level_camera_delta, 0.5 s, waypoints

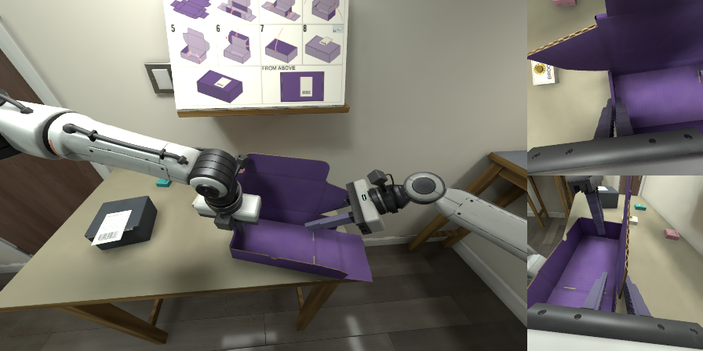R 134 419 301, -77 62 14, 18 0 98, 34. L -65 425 274, 4 97 24, 98 0 -18, 6. Base. Camera 458, 0 65 76, 100 0 0

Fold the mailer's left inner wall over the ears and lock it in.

R504476501500500500501 L500510500500500500494 B500500500
